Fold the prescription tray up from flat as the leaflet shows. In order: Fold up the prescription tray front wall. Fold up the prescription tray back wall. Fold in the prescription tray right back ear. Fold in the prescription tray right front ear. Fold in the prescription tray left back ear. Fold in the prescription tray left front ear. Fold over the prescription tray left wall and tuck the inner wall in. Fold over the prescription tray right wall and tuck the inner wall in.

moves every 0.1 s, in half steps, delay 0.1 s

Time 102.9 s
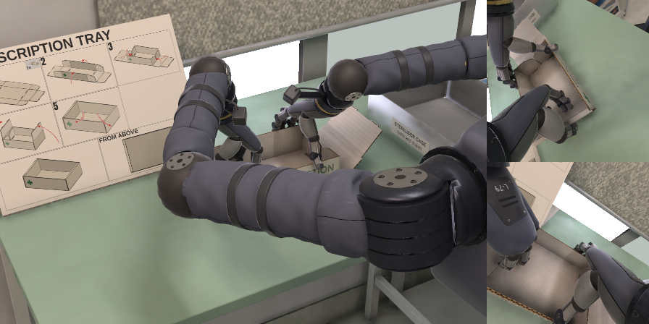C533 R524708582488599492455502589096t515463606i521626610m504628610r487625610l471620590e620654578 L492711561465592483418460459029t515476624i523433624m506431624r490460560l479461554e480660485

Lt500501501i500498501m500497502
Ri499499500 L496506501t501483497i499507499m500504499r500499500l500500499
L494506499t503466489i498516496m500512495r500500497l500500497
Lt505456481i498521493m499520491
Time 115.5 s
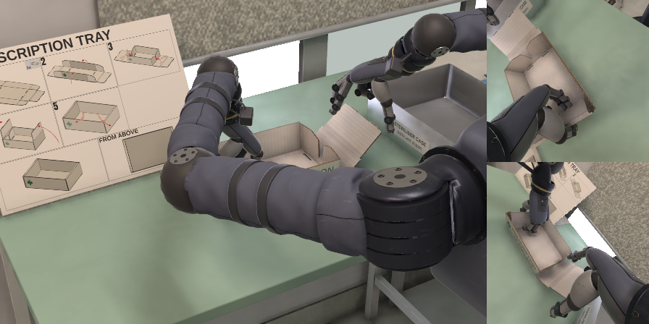C533 R554686577496600503419494559096t515488623i524604625m506606625r490541567l478539560e655640580 L490712560460590480420456460034t515475623i523427625m506427625r490459560l479460555e480659486

Lt501477494i499515496m499514496r500499499
L493502497500500500500
L491500495506500489500t502476493i499516496m499515496r500499499
L489500494511500478500
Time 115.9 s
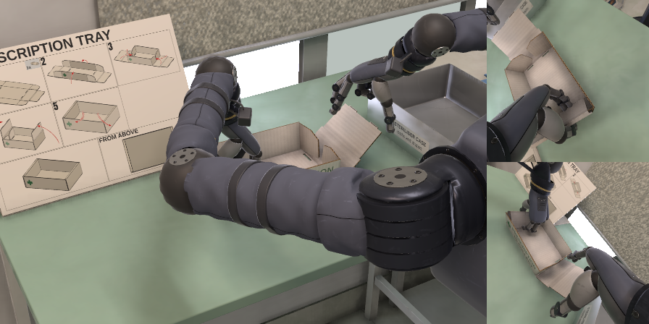C533 R554686577496600503419494559096t515488623i524604625m506606625r490541567l478539560e655640580 L490712560461590481419457460033t515474623i523427625m506427624r490458559l478460554e480660485

L491498493513500471500t503474491i498519495m500517494l500499499
L491498495515500467500t503472491i498518495m500517494r500500499
L491496497517500467500t503472490i498518495m500519493
L491498497517500467500t504471489m499520492e490514475
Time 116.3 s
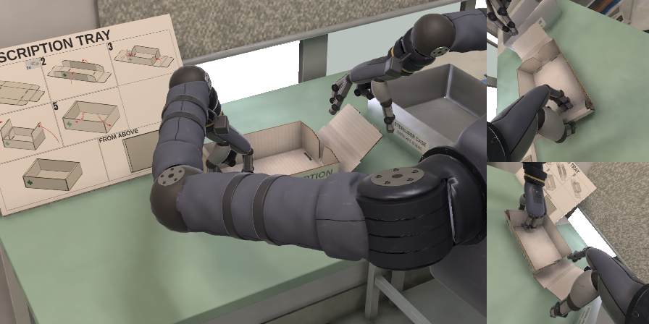C533 R554686577496600503419495559096t515488623i524604625m506606625r490541567l478539560e655640580 L489712559481598490413478457025t514471623i523432624m506430625r490458558l478459553e477664479

L491498495517500467500e492516477
L493496495517500467500t504470488i498517495m499520491r499499499l500500499
L493498495517500467500
L493500497517500467500t504468486i498518494m500521490
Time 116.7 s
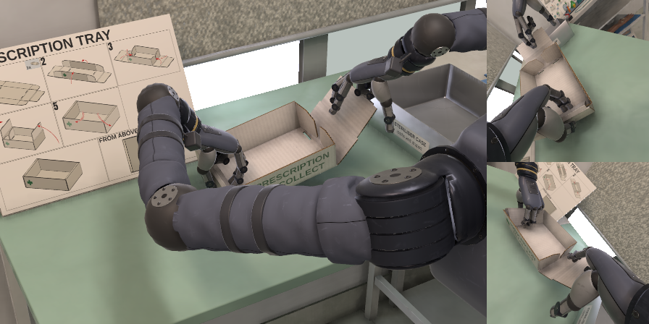C533 R554686577496600503419494559096t515488623i524604625m506606625r490541567l478539560e655640580 L488711559505600503411506456023t514470623i523433624m505430626r490458558l478459552e476668474

L493500497517500467500
L496500499513500471500t505467485i498519493m500522489r500500499
L498500498509500482500
hold
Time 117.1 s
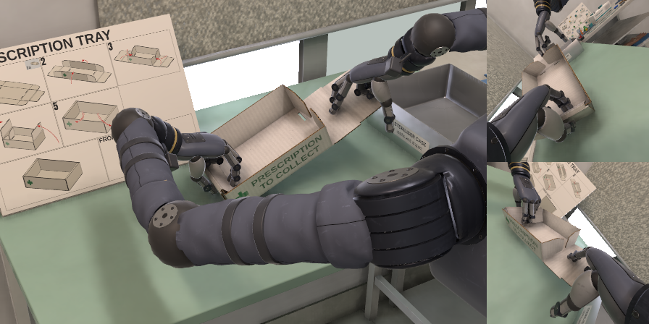C533 R554686577496600504419494559096t515488623i524604625m506607625r490541567l478539560e655640580 L487711559528595514415531458022t514469622i523433625m506430626r489457557l478459552e477673472

Li498520493m499523488l500500499
hold
Rm500499501 L500498500
hold
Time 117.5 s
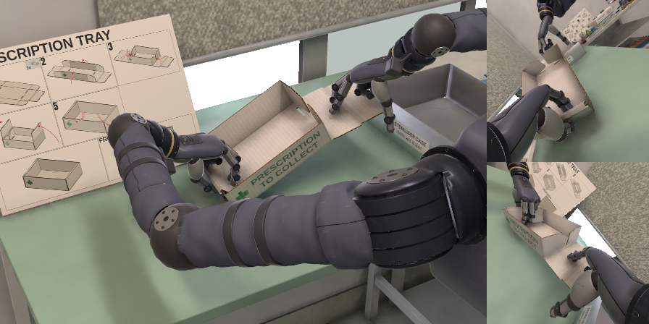C533 R554686577496600504419494559096t515488623i524604625m506607625r490541567l478539560e655640580 L487711559530594515416534458022t514469622i523433625m505431626r490457556l478459551e477674471

Rm500498501 L502496502500500498500
hold
Rm500498500
hold
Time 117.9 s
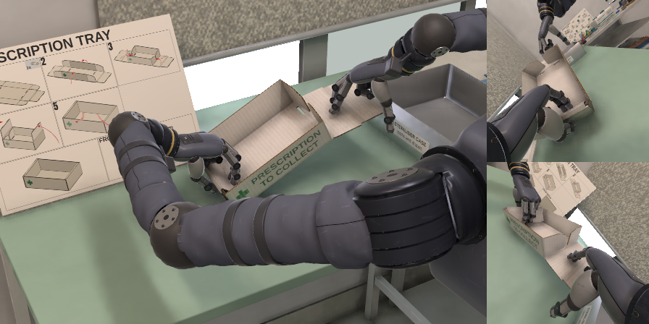C533 R554686577496600504419494559096t515488623i524604625m506607626r490541567l478539560e655640580 L488711559530594515415533458022t514469622i522433625m505431626r490457556l478459551e477673472

hold
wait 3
Rm500499500 Lt504468486m500524487
L502498500499500504500t502480493i499512496m500515493
L506496501492500515500t500496499i500502499m500503499
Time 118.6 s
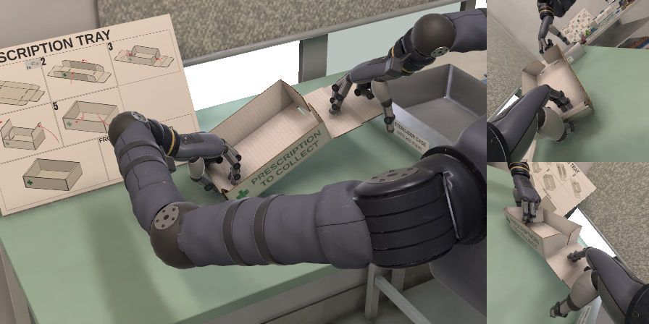C533 R554686577496600504419494559096t515488623i524604625m506606625r490541567l478539560e655640580 L488711559530594515415533458022t514469622i522433625m505431626r490457556l478459551e477673472

L511494504486500527500t500501500i500499500m500499500
Rm500501500 L511496506485500531500t500502500i500498500m500497500
L511496506485500533500t500503500i500496500m500496500
L511498504485500533500t501507500i500494500m500495500r500501501l500501501e494466515
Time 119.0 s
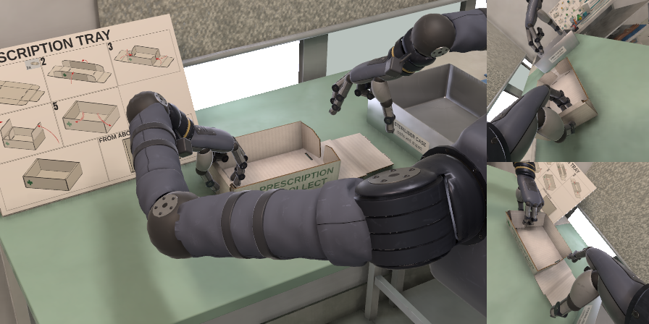C533 R554686577496600503419495559096t515488623i524604625m506606625r490541567l478539560e655640580 L489710560510599505411512456027t513472623i523431625m505428626r490457556l478459551e476670473

L511500504483500533500t501508501i501494501m501497500r500502504e499468520
L511502504483500533500t502507501i501494501m501499499l501501504
L511504504485500531500t501503501i501497500m501500499r500501507
L511506504485500531500i500502500m501501499r500501505l501501506
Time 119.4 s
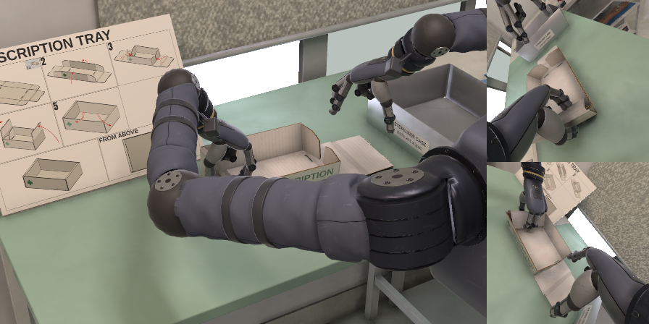C533 R554686577496600503419495559096t515488623i524604625m506606625r490541567l478539560e655640580 L490711560486599493411484456041t515480624i523423626m506425626r490459560l478460553e476664478

L509506505483500533500r500501504
L509506505483500533500t500496500i500501500r500500503l501501504
L507506503487500529500t501490499i500502500m500503500r500499500l501500500
L504504501r500500497l501499498
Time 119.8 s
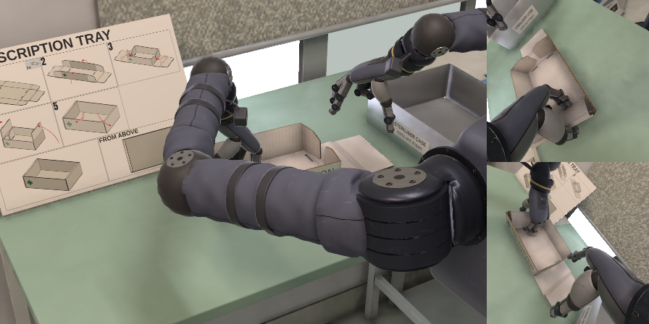C533 R554686577496600504419495559096t515488623i524604625m506606625r490541567l478539560e655640580 L491711561466592483417462459041t515481624i523425625m506426625r490460565l478461558e479660484

L502502500499500504500t500493499r500500497l500500498
L498502498r500500498l500500499
L496502499t500494499i500503499m500504499
L496502499t500493499m500505499
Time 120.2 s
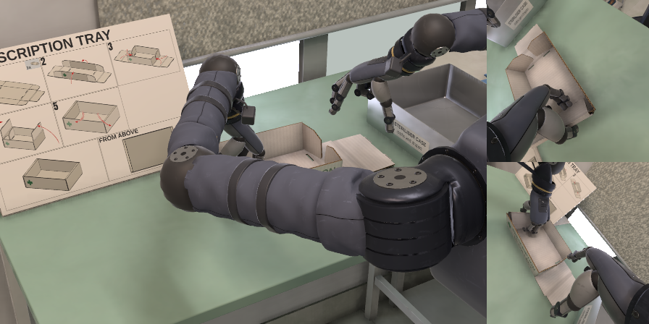C533 R554686577496600504419495559096t515488623i524604625m506606625r490541567l478539560e655640580 L491712561460590481420456460038t515478624i524425626m507425625r490460563l479461557e480659486

L496502499
L495502497498500502500t500492499i500504500
L495502497
L495502497t500490498i499505499m499506499l500500499
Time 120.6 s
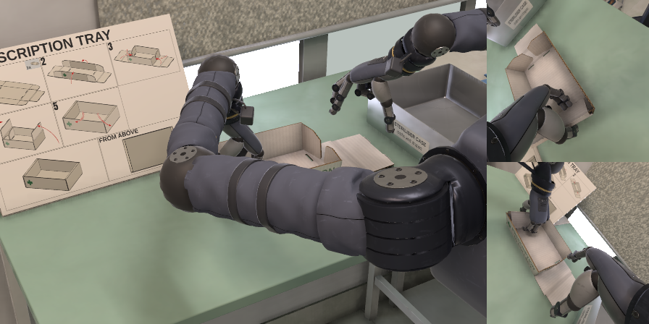C533 R554686577496600503419495559096t515488623i524604625m506606625r490541567l478539560e655640580 L491712561460590480420455460037t516478624i524426625m507425625r490459562l479461557e480659486

L496502499t500489498m499507499r500499499
L496502499t500487498i499507499m499509499
L494502499502500498500
L491500497506500487500t501486498i500508499m500510498r500500499l501499499
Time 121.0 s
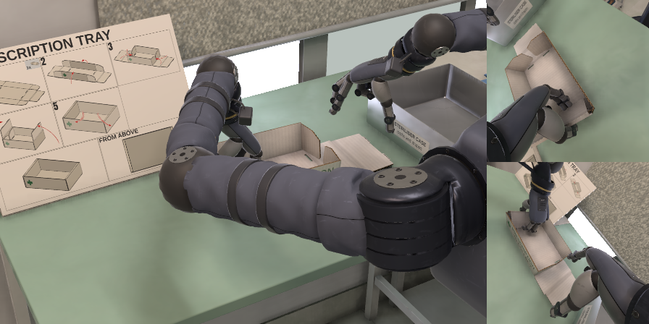C533 R554686577496600503419494559096t515488623i524604625m506606625r490541567l478539560e655640580 L490712560460590481420456460035t515476624i523426625m506425625r490459562l478461556e480659486

L491500495512500476500t501485497i500509499m500512497
L489500494515500469500t501485496i499510498m500513496
L491496495515500467500t501484496i499510498m500514496r500500499
L491494495515500467500t502482495i499510498m500514495
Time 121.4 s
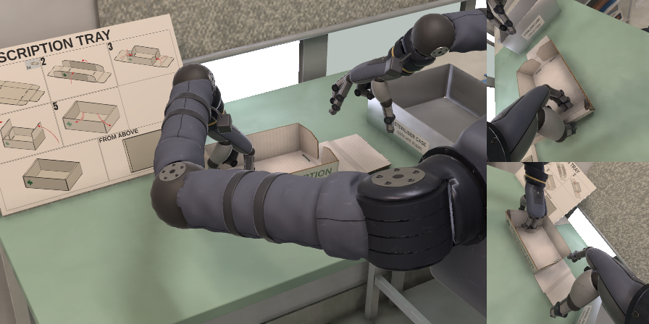C533 R554686577496600503419495559096t515488623i524604625m506606625r490541567l478539560e655640580 L489712560478597489413475457028t515472623i523430625m506429626r490459561l479460555e477662480

L493496497517500467500e491518473
L491498497517498467500t502481494i499510498m499514495
L493498497517500467500t502480494r500500499l500500499
L493498495517500467500t502479493i499510497m499515494
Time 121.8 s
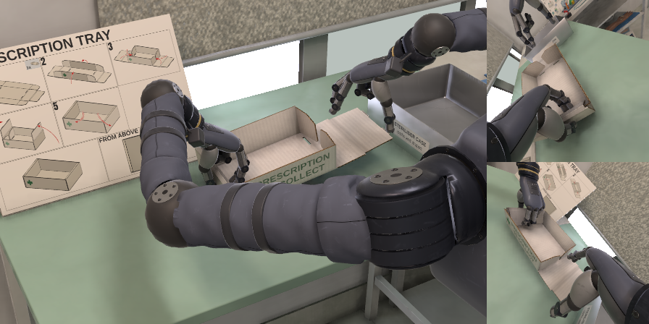C533 R554686577496600503419494559096t515488623i524604625m506606625r490541567l478539560e655640580 L488711559503600501411503455025t515471623i523432625m506430626r490459560l479460555e476666475

L493498495517500467500t502478493i499511497
L493500497517500467500t502477492m500515493
L496502499513500471500
L498500498508500485500t503475491i499512497m500516493r500499499
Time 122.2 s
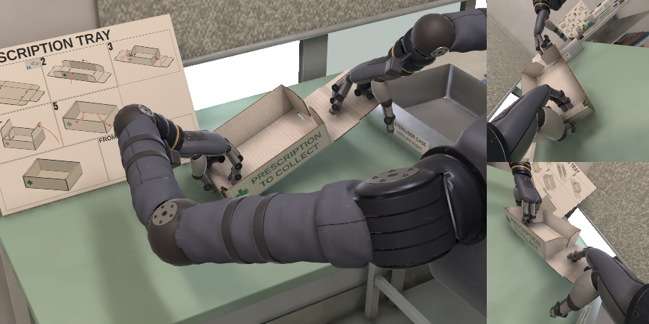C533 R554686577496600503419494559096t515488623i524604625m506606625r490541567l478539560e655640580 L488711559526596513414530458024t515471623i524432625m506430626r490459560l479460554e476672472

L500498500t503474490m499517492l500499499
Lt503474490i498513496m499518492
Lt503473490i498514496r500500499
hold
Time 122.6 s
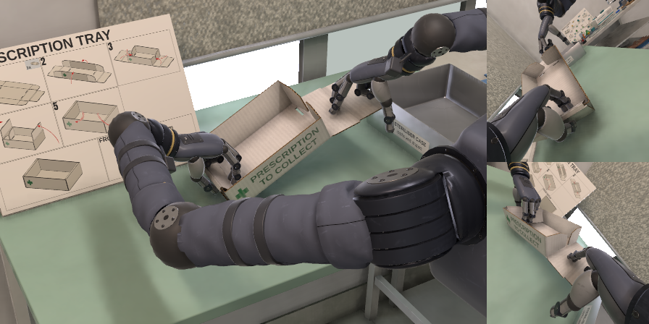C533 R554686577496600504419494559096t515488623i524604625m506607625r490541567l478539560e655640580 L488711559530594515415533458023t515470623i523432625m506431626r490457559l478459553e477673472

Lt503472489i498515496m499519491
Lt503471488i498515495m499520490r500500499
Lt503470487l500500499
L502498500499500504500t502483494i499509497m500512495
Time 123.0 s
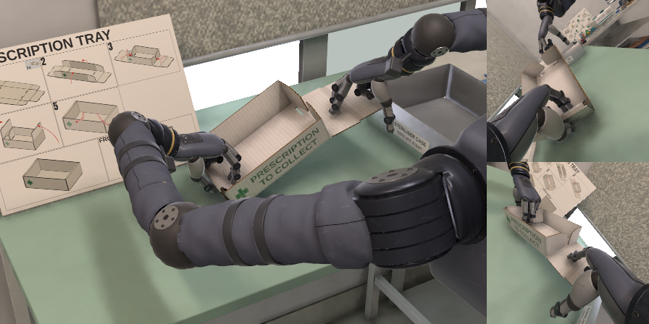C533 R554686577496600504419494559096t515488623i524604625m506607625r490541567l478539560e655640580 L488711559530594515415533458023t515469623i523433625m505431626r490457558l478459553e477673472

Rm500499500 L507496503492500515500t500499500i500501500m500501500r500500501l500500501
L511496504486500527500t500502500i500499500m500498500r500500501l500500501
L513496506483500533500t500502500i500498500m500497500e491466510
L513496506483498533500t500503500i500496500m500495500
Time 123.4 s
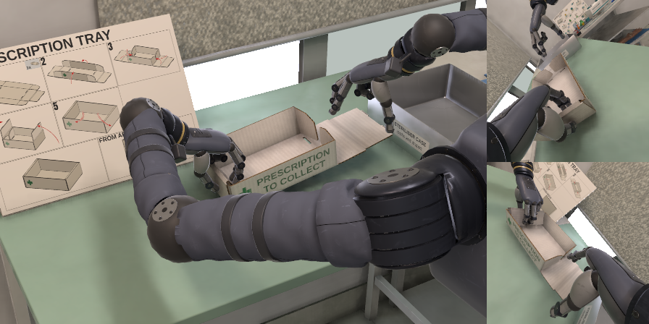C533 R554686577496600503419495559096t515488623i524604625m506606625r490541567l478539560e655640580 L489711560516598508412518457026t515472623i523431625m506430626r490457558l478459553e476671473

L511496504485498533500t500506500i500495500r500501501l501500501
L511500504485500531500t500507501i501495501r500502503l500500502
L511504504483502531500t501506501i501495500m501499499r500502504l501502503
L509506505483500533500t500503501i500499500m501500499r500500502l501502503
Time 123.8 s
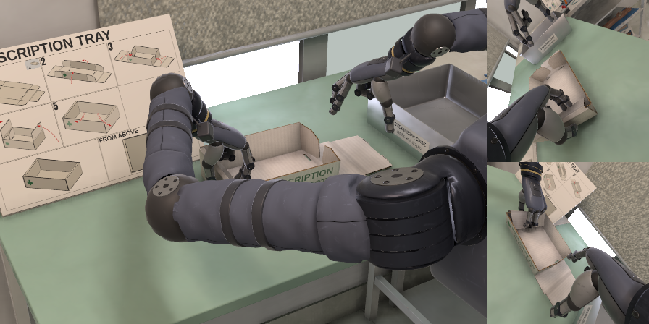C533 R554686577496600503419495559096t515488623i524604625m506606625r490541567l478539560e655640580 L490710560492600496411491456038t515478624i524425625m506425626r490459560l478459554e476665476

L509506505483500533500i500502500r500500502l500501502
L509506505485500533500r500500502l500500502
L509506505485500533500t500496500i500501500m500501500r500501504l500500503
L509506503486500527500t501491499i500501500m500503500r500500501l501500501
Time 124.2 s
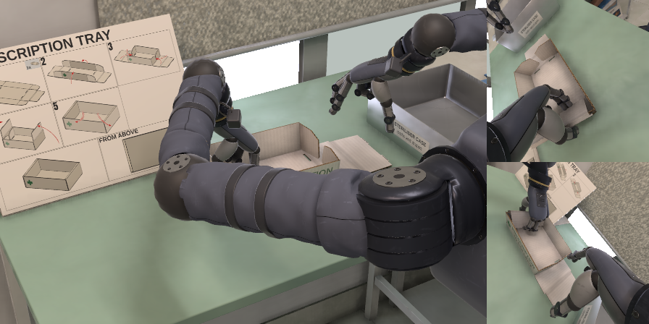C533 R554686577496600503419495559096t515488623i524604625m506606625r490541567l478539560e655640580 L491711561468593484416464458041t515482625i524426625m507425625r490459563l478460557e478660483

L504502501492500513500t501489498i500502499r500500497l501499498
Lm500504499r500500497
L496502499500500502500t500491498i499504499m500505499r500500497l500500498
Lt500491499m500506499
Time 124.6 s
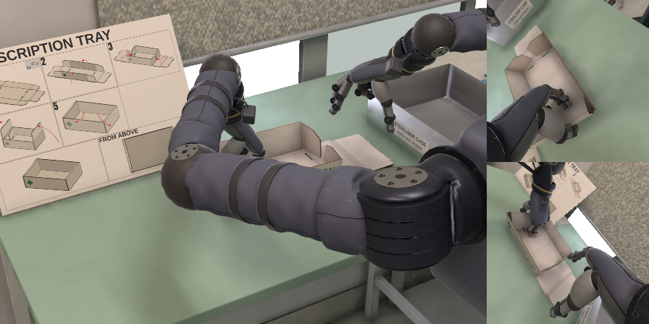C533 R554686577496600503419495559096t515488623i524604625m506606625r490541567l478539560e655640580 L491712561460589480420455460037t516478624i524425625m507425625r490460562l479460556e481658486

L498502498t500491499i499505500m499507499
L496502499t500490498i500506499
L495502497t500488498m499508498
L493502497t500487497i500506499
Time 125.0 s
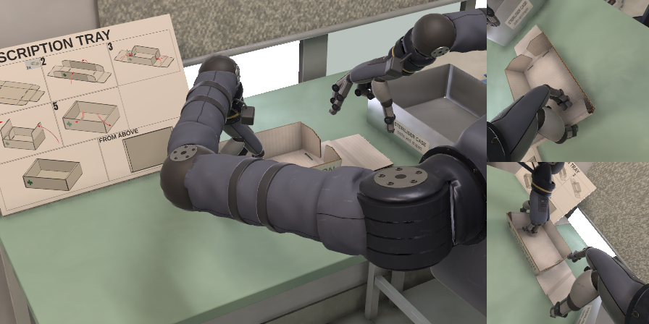C533 R554686577496600503419494559096t515488623i524604625m506606625r490541567l478539560e655640580 L491712561460590480420456460036t515477624i524426625m506425625r490460561l479460556e480659486

Li499507499m500509498
L496502499t501486497i499508499l500500499
L496502499t501486497m500510497r499499499
L493500497501500496500
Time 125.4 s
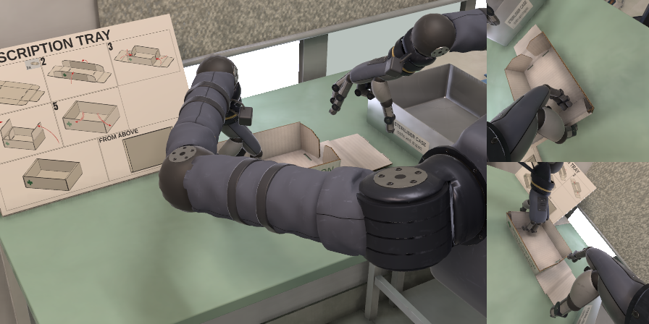C533 R554686577496600503419494559096t515488623i524604625m506606625r490541567l478539560e655640580 L490712560460590480420456460035t515475623i523426625m506425625r490459561l478460555e480659486

R500500500 L493498495508500485500t501484496i499510498m500511497
L491498495512500476500
L491496495513500471500t501483496i499511498m500513496
L493496497515500467500t501482496i499511498m499513496l501499499
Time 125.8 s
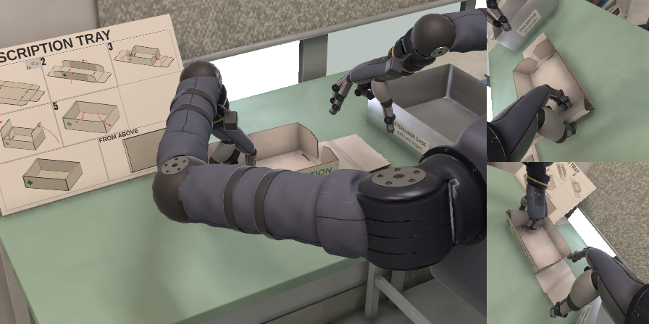C533 R554686577496600503419495559096t515488623i524604625m506606625r490541567l478539560e655640580 L489712560473595487415470458029t515472623i523429625m507428625r490459560l478460555e478661482

L493496497517500467500t502481495i499511498m499514496r500500499e487514472
L491498495517500467500t502480494i499511497m499514495
L491496495517500467500t502479493i499512497m500516494
L493498495517500467500t503478493i499513497r500499499
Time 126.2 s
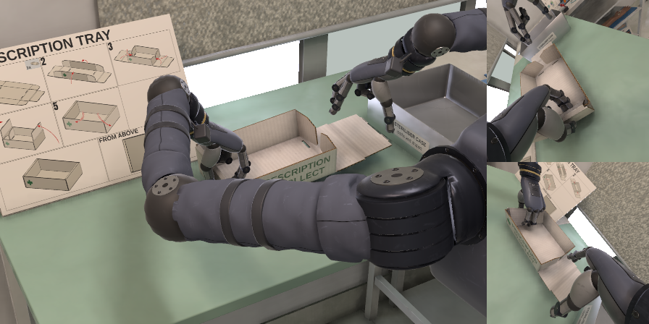C533 R554686577496600503419495559096t515488623i524604625m506606625r490541567l478539560e655640580 L488711559497600498410497456025t515470623i523431624m506430625r490459559l479459554e476664476

L493498497517500467500t503477492m500516494l500500499
L493500497517500467500t503476491m499517493
L493500497517500467500t503475491r500500499
L495502497514500473500t503474490i498513496m499518492
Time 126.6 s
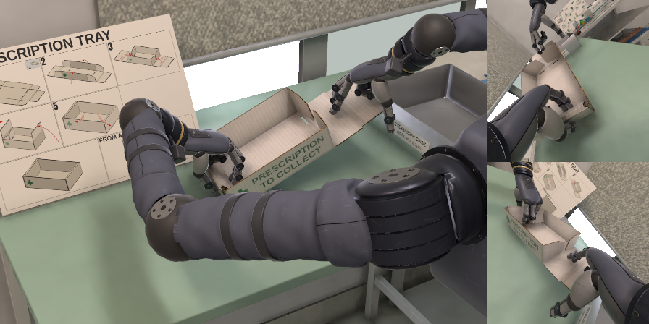C533 R554686577496600503419495559096t515488623i524604625m506606625r490541567l478539560e655640580 L488711559522597511413524457024t515470623i523432625m507430625r490458559l478459553e476670472

L500500498508500485500
Lt503473489i499515495m499519491l500500499
hold
Lt504471488i499516495m499520490r500500499
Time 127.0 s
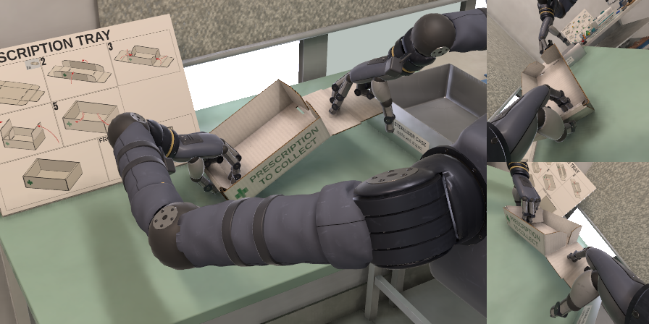C533 R554686577496600504419494559096t515488623i524604625m506607625r490541567l478539560e655640580 L488711559530594516416534458023t515469623i523432625m506430626r490458558l478459553e477673471

hold
Lt504470487i498516495m499521490
hold
Lt504468486i497517494m499522489l500499499
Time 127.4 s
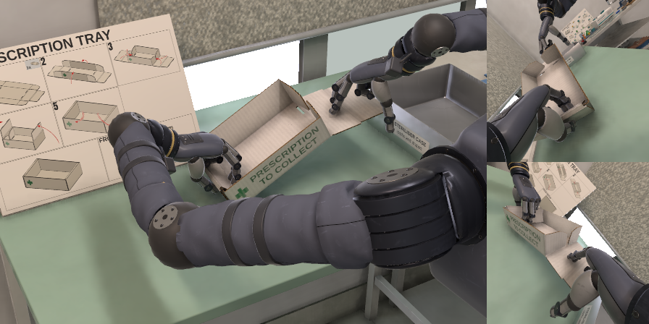C533 R554686577496600504419494559096t515488623i524604625m506606625r490541567l478539560e655640580 L488711559530594515416534458022t515469623i524432625m506431626r490458557l478459552e477673471

L500500500
Lt504467485i498518494m499523488r500499499
hold
hold
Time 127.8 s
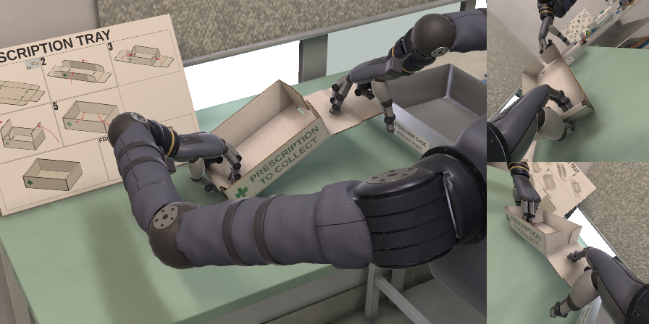C533 R554686577496600504419494559096t515488623i524604625m506606625r490541567l478539560e655640580 L488711559530594515416534458021t515468622i524432624m507431626r490457557l478458551e477673471

hold
hold
Lm497524487
hold
hold
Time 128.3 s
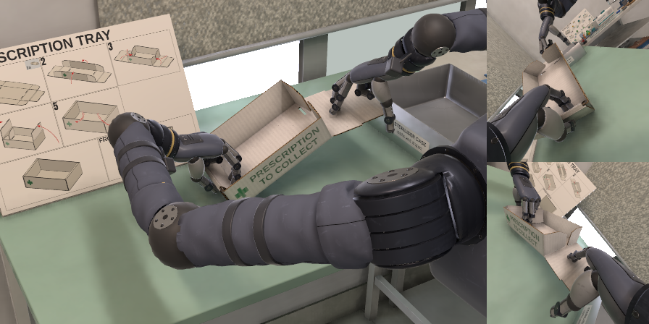C533 R554686577496600503419494559096t515488623i524604625m506606625r490541567l478539560e655640580 L488711559530594515416534458021t515468622i524433624m508431626r490457556l478458551e477673471

L500498500
hold
Rm500500501
hold
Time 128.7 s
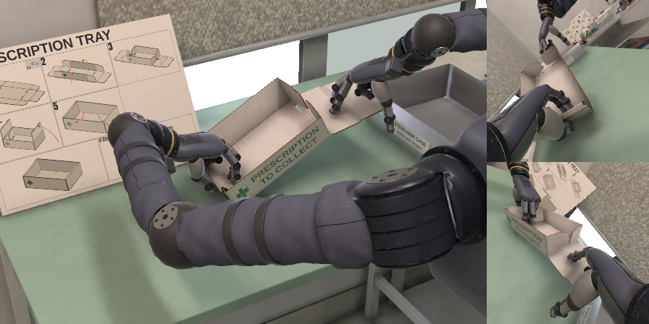C533 R554686577496600504419494559096t515488623i524604625m506606625r490541567l478539560e655640580 L488711559530594515416534458021t514468622i523433624m503431626r490456556l478458551e477673471

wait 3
Rm500500499
hold
Lt506468486i498518494m502524486
Rm500499500
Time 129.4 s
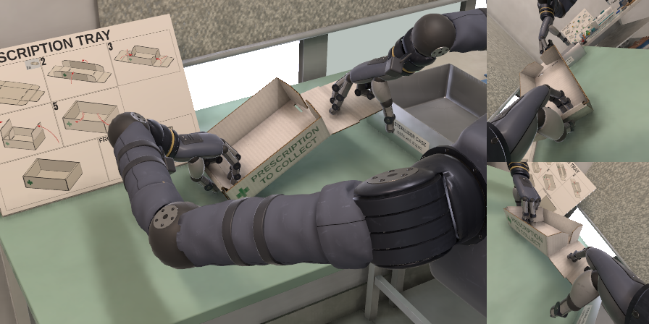C533 R554686577496600504419494559096t515488623i524604625m506607625r490541567l478539560e655640580 L488711559530594515416534458021t514468622i523433624m503431626r490456556l478458551e477673472

hold
hold
hold
hold
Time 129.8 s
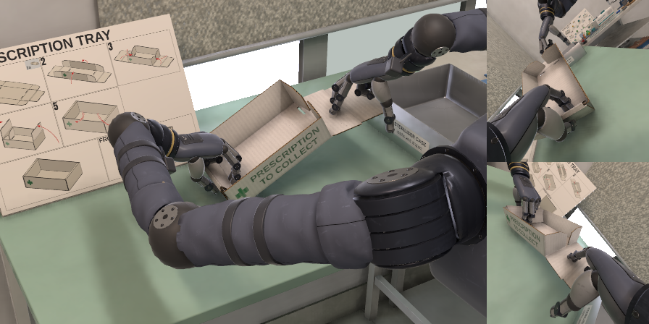C533 R554686577496600504419494559096t515488623i524604625m506606625r490541567l478539560e655640580 L488711559530594515416534458021t516468623i524433624m508431626r490457556l478458551e477673471

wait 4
Rm499500500
hold
Li497517494m497525485
hold
hold
Rm500500501
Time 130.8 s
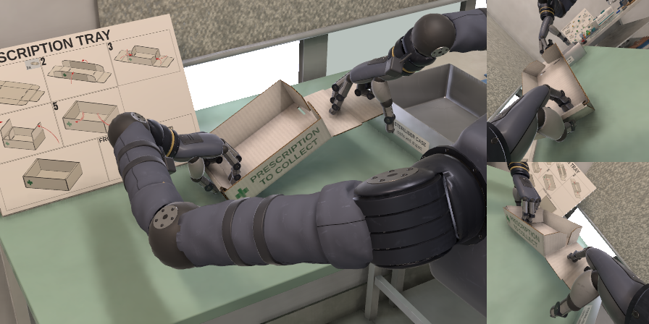C533 R554686577496600504419494559096t515488623i524604625m506606625r490541567l478539560e655640580 L488711559530594515416534458021t515468623i524434624m508431626r490457556l478458551e477673471

hold
hold
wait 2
Rm501500500
Lt504469487m498526484
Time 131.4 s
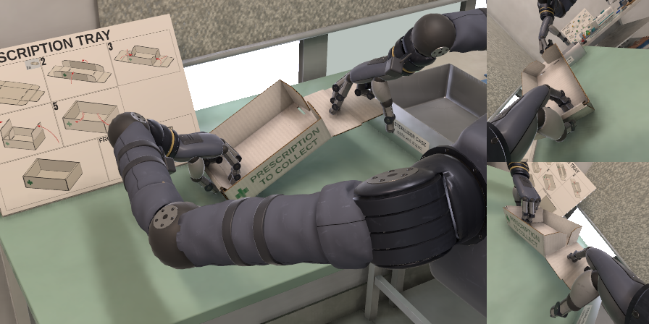C533 R554686577496600504419494559096t515488623i524604625m506607626r490541567l478539560e655640580 L488711559530594515416534458021t515468623i524434624m507431626r490457556l478458551e477673471

Rm501499499
hold
Lt503467485m507520487
Rm500501500 L500500498500500500500
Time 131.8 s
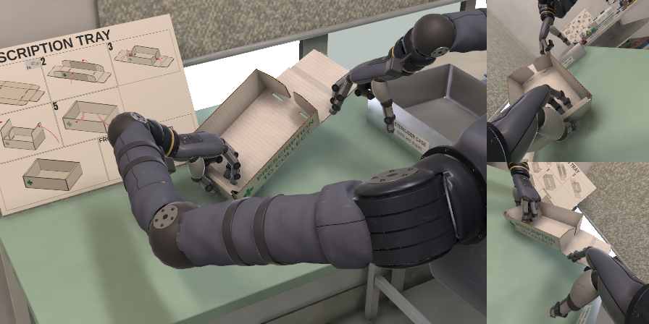C533 R554686577496600503419495559096t515488623i524604625m507606625r490541567l478539560e655640580 L488711559531594516416534458019t518469623i523434624m498436623r490457556l478458551e477673472

Lt499468486i498516495
Rm499502500
Lt494469486
hold
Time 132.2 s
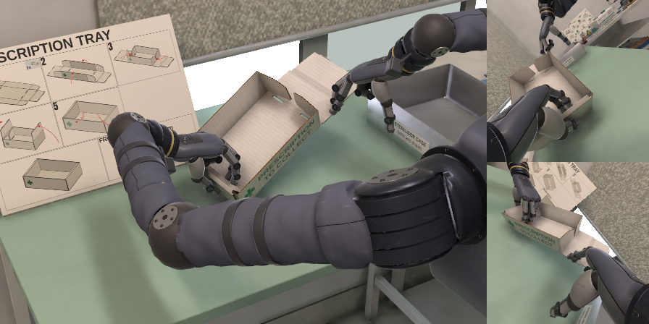C533 R554686577496600503419495559096t515488623i524604625m507605625r490541567l478539560e655640580 L488711559530594515416534458019t521468623i524433624m504434624r490457556l478458551e477673471

hold
Lt493469486i497517494
Rm500502500
hold
hold
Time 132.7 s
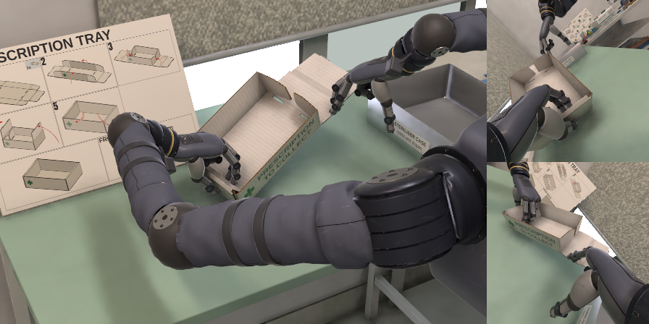C533 R554686577496600503419495559096t515488623i524604625m506606625r490541567l478539560e655640580 L487711559530594515416534458019t520468623i524433624m504434624r490457556l478458551e477673471

Lt492469486
Rm500502500
hold
Rm499503500
hold
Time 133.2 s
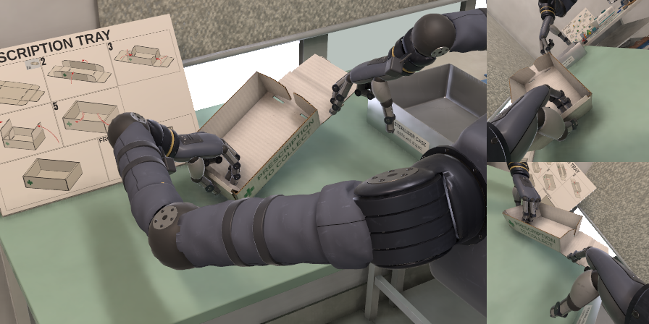C533 R554686577496600503419495559096t515488623i524604625m506606626r490541567l478539560e655640580 L487711559530594515416534457019t520468623i523433624m504434625r490457556l478458551e477673471

hold
hold
Rm500502499
Lt491469486i498517495m501521487
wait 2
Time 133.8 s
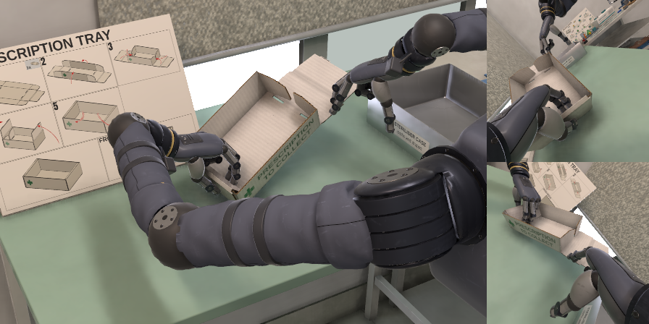C533 R554686577496600503419495559096t515488623i524604625m506606625r490541567l478539560e655640580 L488711559530594515416534457019t519468623i523433624m503434625r490457556l478458551e477673471

hold
Rm500502499
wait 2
Rm500502500
hold
Lt493468485m504521487
hold
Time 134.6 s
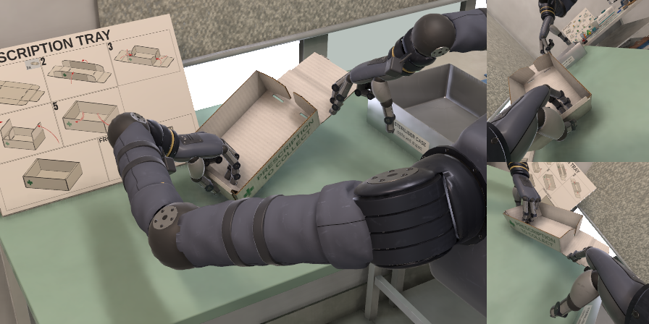C533 R554686577496600503419495559096t515488623i524604625m506607625r490541567l478539560e655640580 L487711559530594515416534457019t517468623i523433624m502434624r490457556l478458551e477673471

Rm500502500
Li498514496m499520488
Lt497466484i498511497
Rm500500501
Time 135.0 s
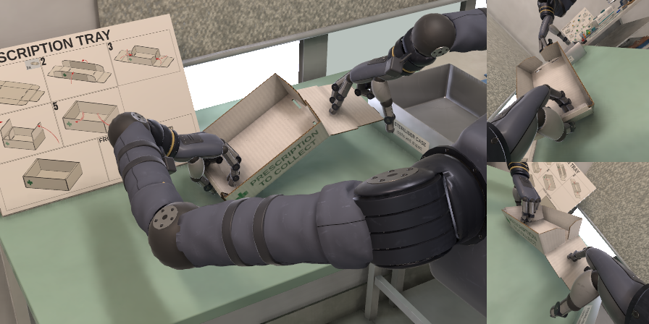C533 R554686577496600504419494559096t515488623i524604625m506608625r490541567l478539560e655640580 L488711559530594515416534458020t513470623i524437623m509433625r490456556l478458551e477673471

Rm500499500
Rm500499500
Rm500499500
Lt500465484m497520488
